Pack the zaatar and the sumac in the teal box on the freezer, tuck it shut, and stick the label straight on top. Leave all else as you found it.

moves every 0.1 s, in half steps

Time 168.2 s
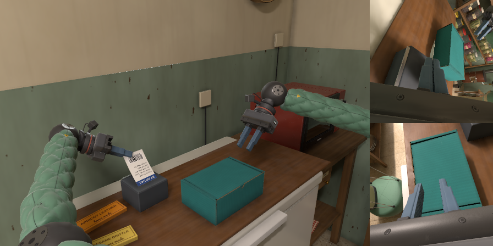C520 R545602461446570454435500576028e693597455 L452606465585544528552436444000e448585330

L538434477
L560438478502500501500
L586450475500502503500e485496480
L601466475497502503500
L612478479
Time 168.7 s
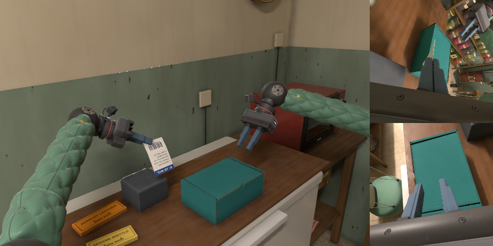C520 R545602461446570454435500576028e693597455 L472594459584547527553436444000e441584319

L610488480497500503500
L612494482
L612496482500502503500
L608500481500502503500
L609498482
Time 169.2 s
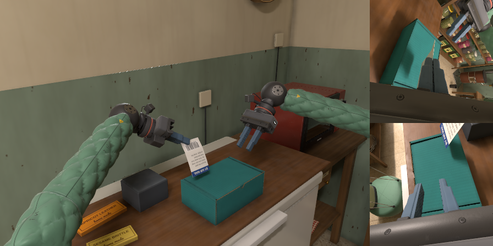C520 R545603461446570454435500576028e693597455 L502594455583549526555437444000e440587316

L598498483501502496500
L591496485505504491500
L576500488504504493500
L566502490502502494500e517516520
L552508491
